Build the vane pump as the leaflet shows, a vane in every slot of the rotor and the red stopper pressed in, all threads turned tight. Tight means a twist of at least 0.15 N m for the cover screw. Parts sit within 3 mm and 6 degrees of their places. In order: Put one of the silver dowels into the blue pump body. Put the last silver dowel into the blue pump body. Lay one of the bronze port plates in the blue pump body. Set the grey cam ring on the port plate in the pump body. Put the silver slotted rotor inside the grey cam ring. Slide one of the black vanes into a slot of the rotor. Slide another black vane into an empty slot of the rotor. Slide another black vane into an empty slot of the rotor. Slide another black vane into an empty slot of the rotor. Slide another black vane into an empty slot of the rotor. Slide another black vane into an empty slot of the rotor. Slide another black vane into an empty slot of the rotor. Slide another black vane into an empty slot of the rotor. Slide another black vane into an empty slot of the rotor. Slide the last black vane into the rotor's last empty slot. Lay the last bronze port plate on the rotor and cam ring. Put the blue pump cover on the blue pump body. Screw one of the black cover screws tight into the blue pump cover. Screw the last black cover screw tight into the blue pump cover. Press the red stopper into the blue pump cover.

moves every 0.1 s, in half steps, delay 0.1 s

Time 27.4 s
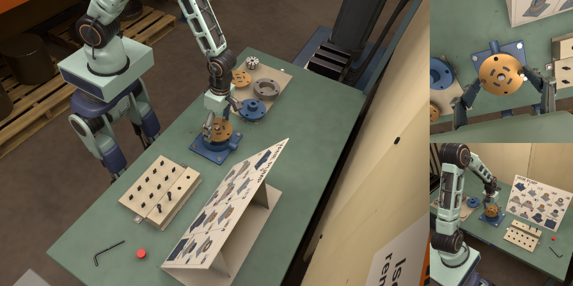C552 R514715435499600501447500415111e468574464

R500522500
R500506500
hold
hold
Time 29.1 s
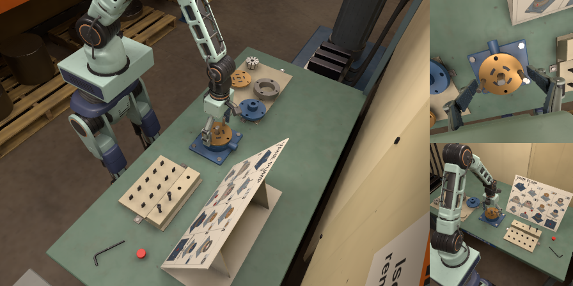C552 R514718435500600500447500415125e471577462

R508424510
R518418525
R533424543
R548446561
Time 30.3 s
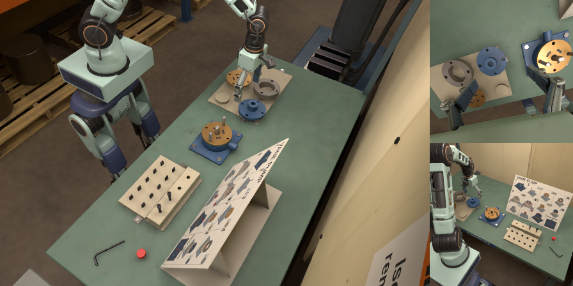C552 R545701475499600500445500417125e475578484

R562518581
R562520581e540546543
R560524580501500497500
R558530576501502497500
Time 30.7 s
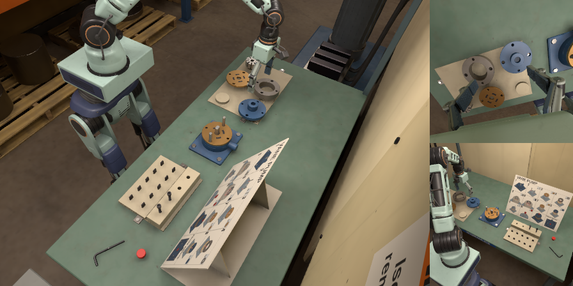C552 R559705493499600500444499417125e485589493

R552534566
R537540548
R522542530
R511534513
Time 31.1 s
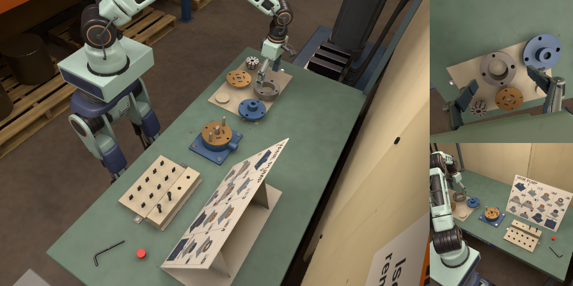C552 R567713503499600499443499418125e491598497

R503522503
R500510500
R499504498
hold
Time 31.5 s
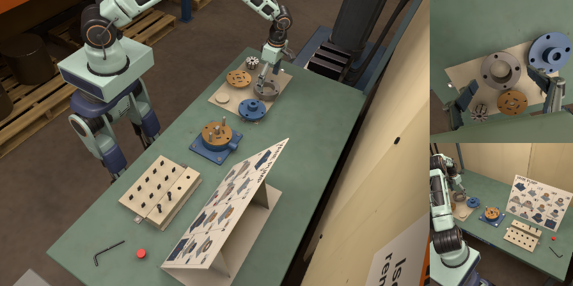C552 R568717504499600500443500418125e493601498

hold
hold
R502510499
R504520499
R504530499
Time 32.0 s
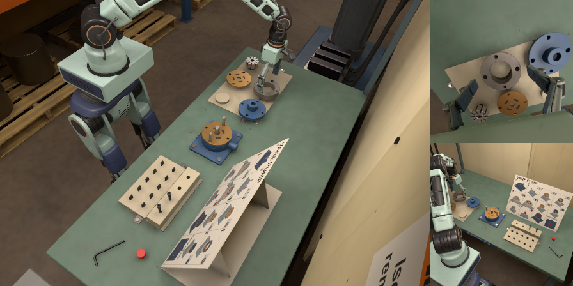C552 R568718504500600500443500418125e493603498

R502534499
R500532500
R500524500
R500514500
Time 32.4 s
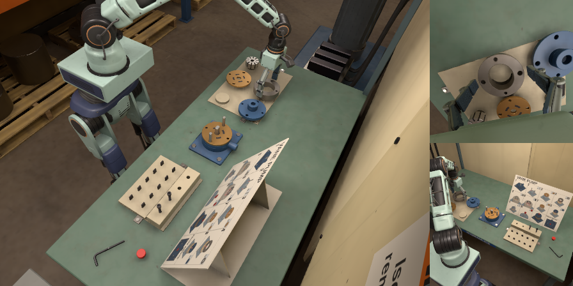C552 R568725504499600500443500418125e495607498

hold
hold
R500498500500500500473
hold
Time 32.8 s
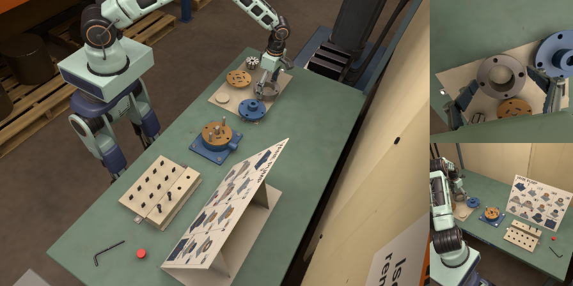C552 R568726504499600500443500418125e496607498

hold
hold
hold
hold
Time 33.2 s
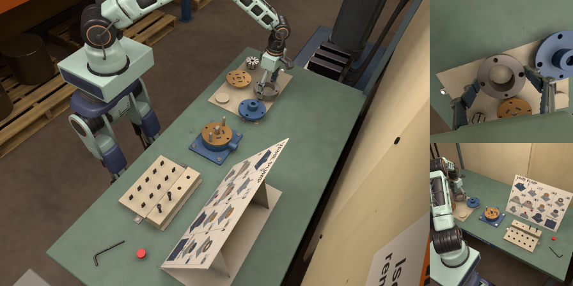C552 R568726504500600500443500418111e496607498

hold
hold
R499488498
R496470495
R486444480
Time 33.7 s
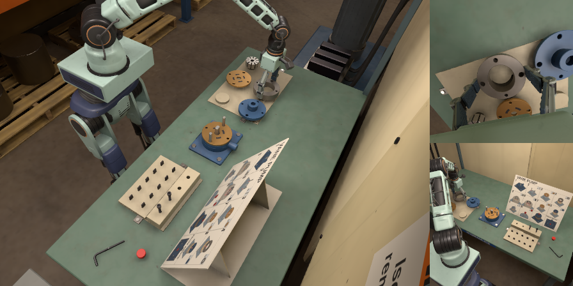C552 R568726504499600500443499418111e495607498

R472424459
R453420438
R443434427500498500500
R438450421
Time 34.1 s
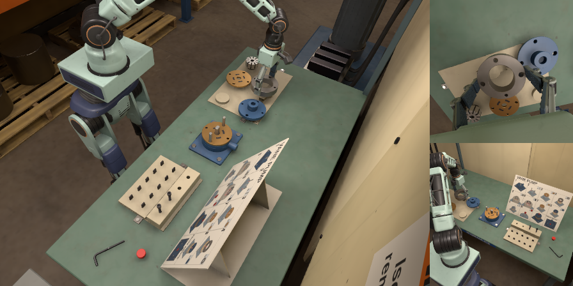C552 R562714496500600500443500418111e489594494

R436462421
R435464418
R435466418
R435468418501498502500
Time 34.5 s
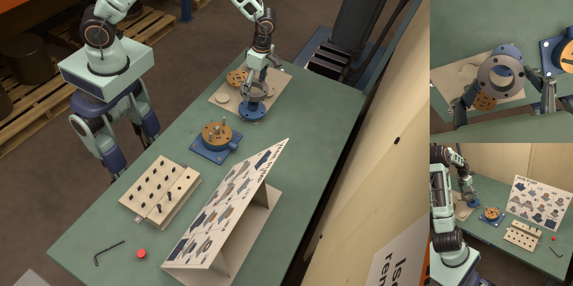C552 R547705476500600500444500417111e476579483

R436468419
R435468418
R435468418
R434470416498500501500
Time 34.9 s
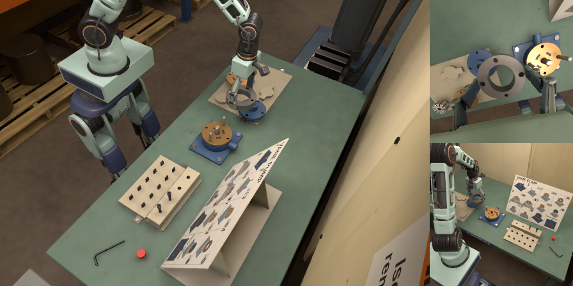C552 R534700460500600501445501416111e469573477

R435474418
R439484422
R447494432
R462508450
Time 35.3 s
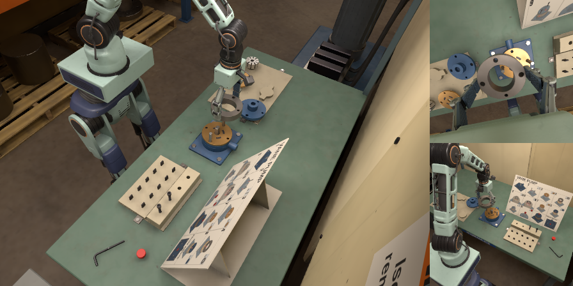C552 R519696441500600500445500416111e459568469

R476520470
R489522487
R497514497500498500500
R500504500
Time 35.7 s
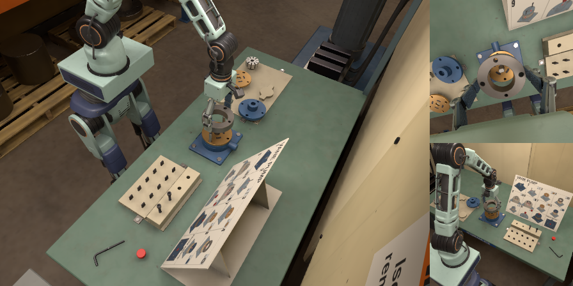C552 R514701435500600501445500416111e460569467

hold
hold
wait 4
R501494502
R501498502
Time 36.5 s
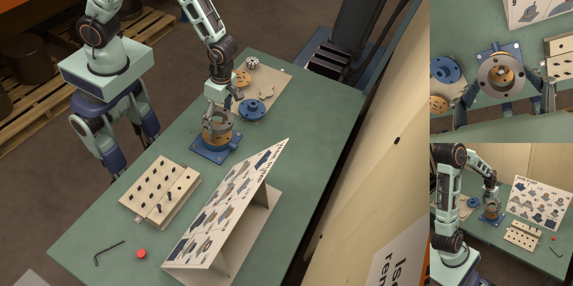C552 R514702435500600501446500416111e461569466

R500506500
R498512501
R498510501
R498504501
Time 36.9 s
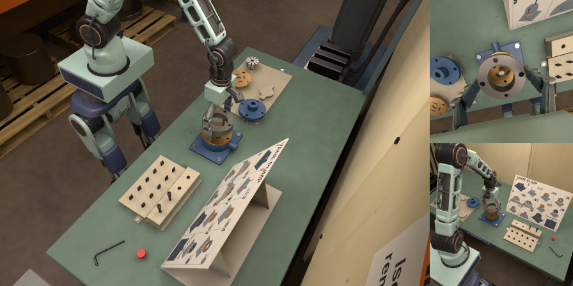C552 R515706435500600501446501416111e463571465

R498498501
hold
R500494500
hold
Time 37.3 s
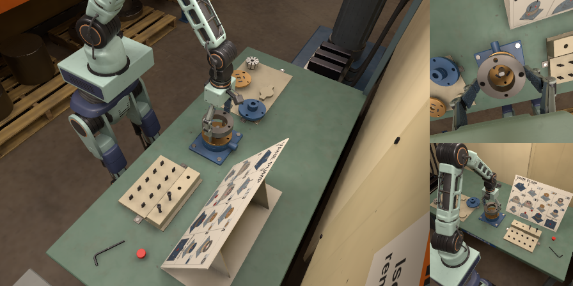C552 R514707435500600501446501416111e463571465

R499494498
R497502499
R498516501
R498528501
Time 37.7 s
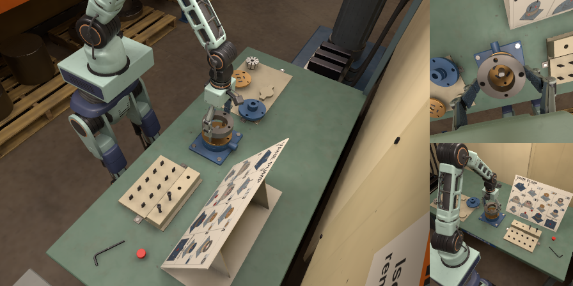C552 R514708435500600501446501416111e464572465

R498532501500498500500
R498524501
R498514501
hold
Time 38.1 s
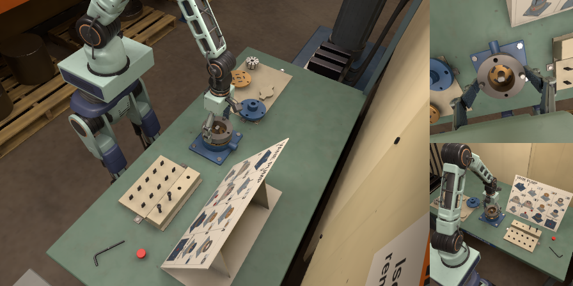C552 R514715435500600501447500415111e468575463

hold
R500496500
hold
R500502500500500500514
hold
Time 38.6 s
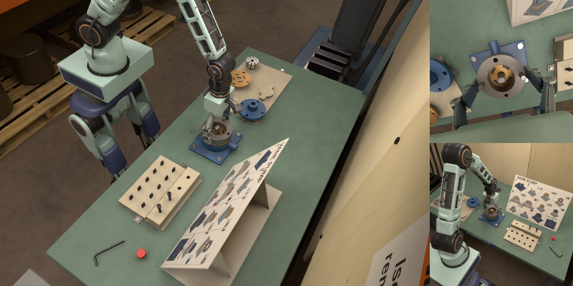C552 R514716435500600500447500415111e469576462

R498502501
hold
hold
hold
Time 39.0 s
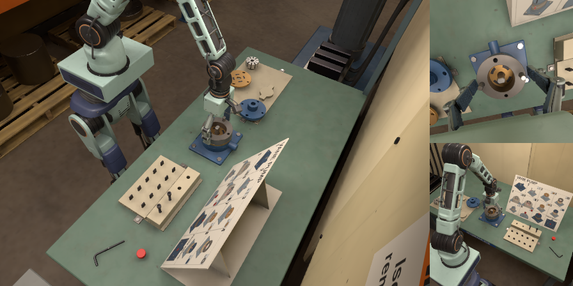C552 R514716435500600500447500415125e469576462

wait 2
R500486500
R500468500500500500460
R501440502500500500460e470474524
R502418506500498500460
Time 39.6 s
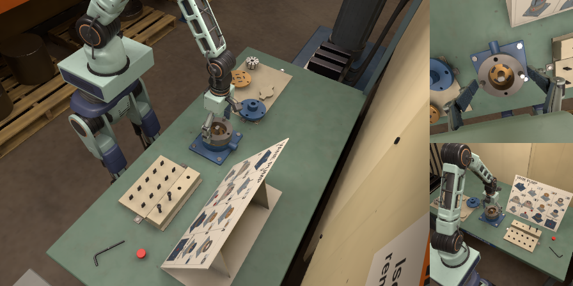C552 R514713435500600500447500415123e467574463

R508404521500494500460
R511406534501492502500
R520424559501486502500
R529446577501482502500
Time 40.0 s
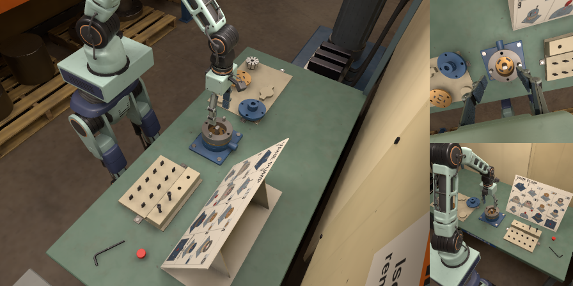C552 R516694439500600500450500414074e457566470

R534474590501478502500
R537496599500476500500
R536512602500476500500
R536518602500476500500
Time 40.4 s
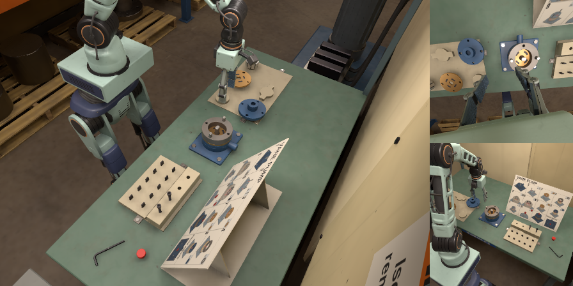C552 R523687458500600500464500407074e454565476

R535520600500476500500
R538520601502476499500
R535520600502478499500
R535520600502478499500
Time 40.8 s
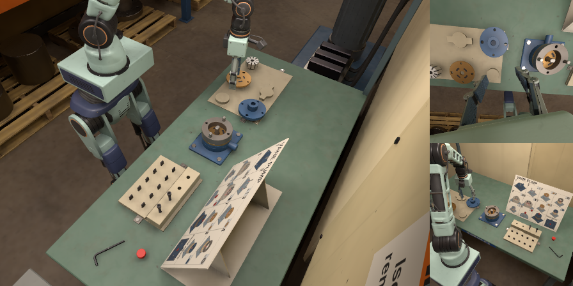C552 R531691480499600500481500402074e461568482

R535518600502476499500
R537518599502476499500
R535520598499476498500
R536522602499476498500
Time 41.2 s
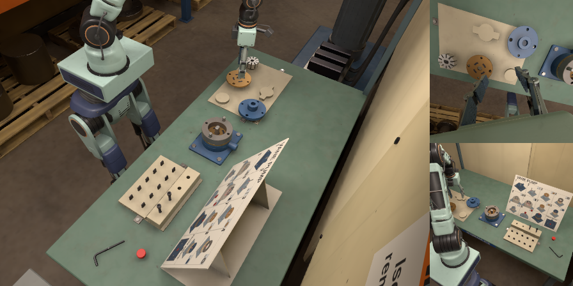C552 R540696504499600500501500400074e471575492

R535520600502476499500
R535520600502476499500
R536522597501476497500
R535524598501478497500
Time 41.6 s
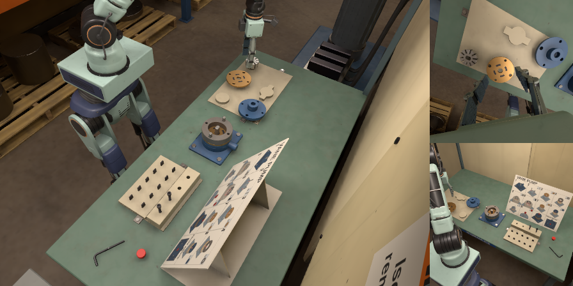C552 R547701526499600500519500402074e479585501

R532530592502478499500
R531534582502480499500
R524542564501486497500
R515542541501490497500
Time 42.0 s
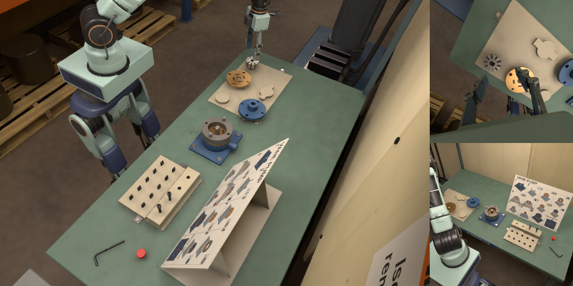C552 R554706543499600500533500406074e485595508

R507534519
R501522504
R499512498
hold
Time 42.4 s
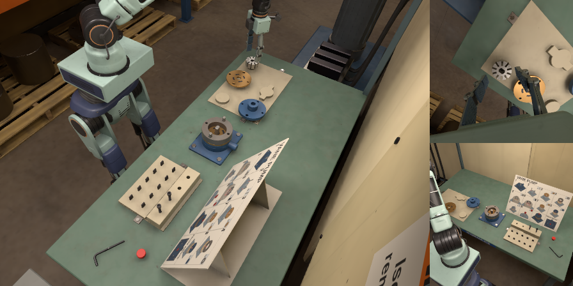C552 R556714548499600500537500407074e488601511

hold
hold
hold
R504510499
R506522500
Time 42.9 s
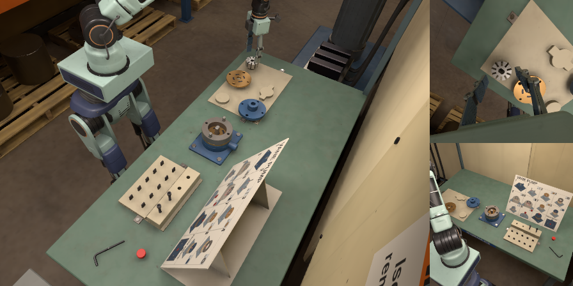C552 R556714548500600500537500407074e488601511

R506530500
R502526499
R499516498
R500506500
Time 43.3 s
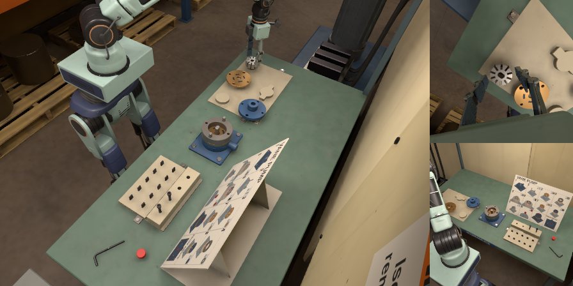C552 R556720548500600500537500407074e490605512

hold
R500500500500500500472
hold
hold
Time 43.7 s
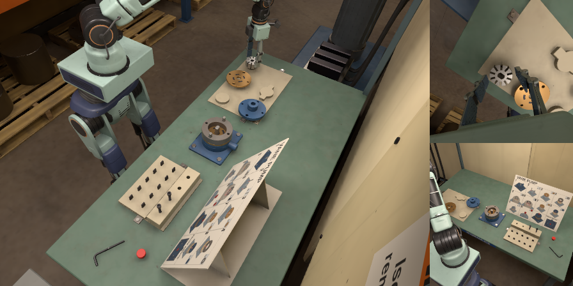C552 R557721548500600500537500407069e490605512

hold
R500500500
hold
hold
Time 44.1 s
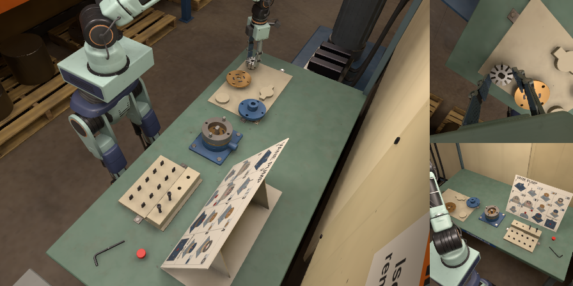C552 R557720548500600500537501407059e490605512

hold
R499486496
R496472489
R486456463
R475450434
R469454411
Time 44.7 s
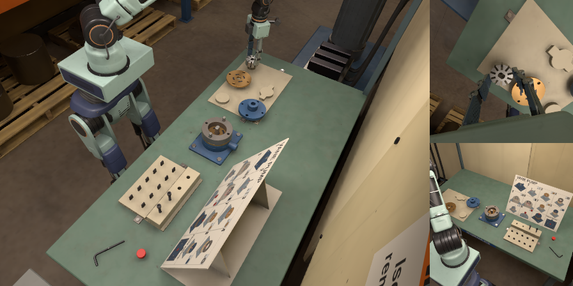C552 R554714543500600500537500407059e487596507

R465462400e467438452
R461470397
R461474397
R461476395
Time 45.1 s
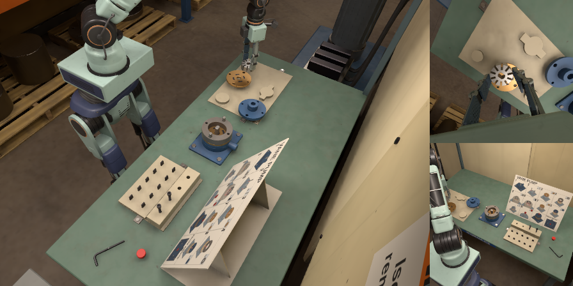C552 R548708524500600501537501407059e481586498

R463476396
R463476396
R461476395
R461476395
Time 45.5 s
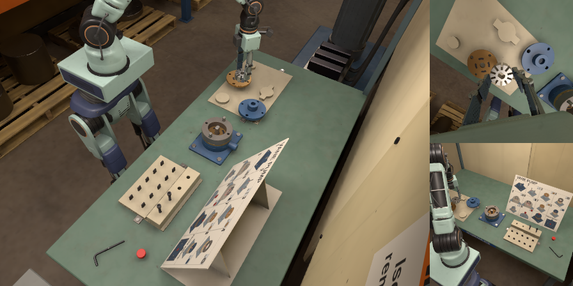C552 R539703502500600501537501407059e473576487

R461476397
R461476397
R461476397
R463476394498500501500
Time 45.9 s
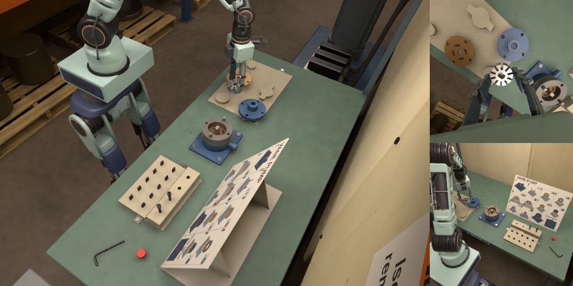C552 R530698476500600501537501407059e462569475

R463476396
R461478397
R461480397
R465488400
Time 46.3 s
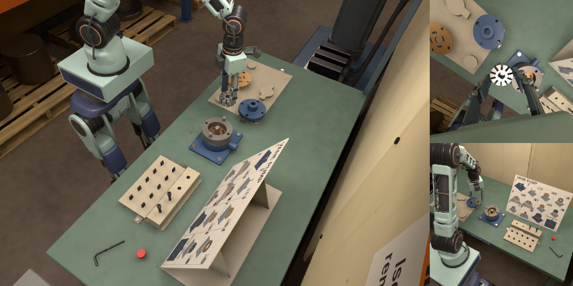C552 R522694456500600501538501407059e456566469

R467496412
R475510434
R484522457
R492526479
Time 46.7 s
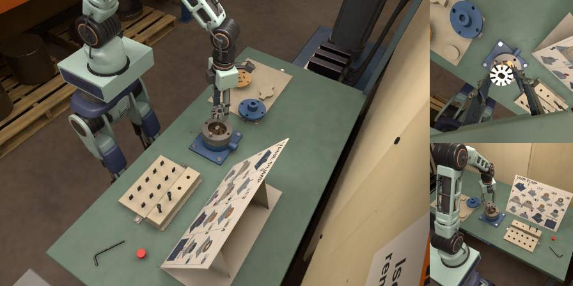C552 R515693438500600501537501407059e453566463

R498520494498500501500
R500510500
hold
hold
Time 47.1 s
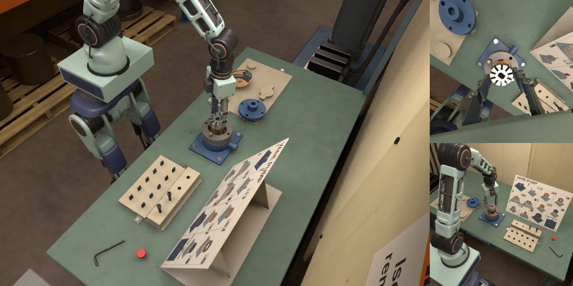C552 R514698435500600500537500407059e456568461

hold
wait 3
R499506503
R499516503
R499522503
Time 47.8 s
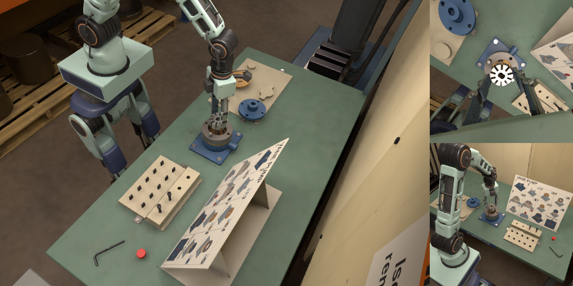C552 R514699435500600500537501407059e457568461

R500518500
R500514500
R500510500
R500506500
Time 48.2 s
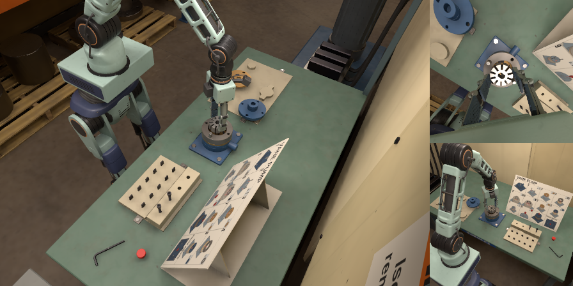C552 R515703435500600500537500407059e459570460

hold
hold
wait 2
R498506501
R498516501
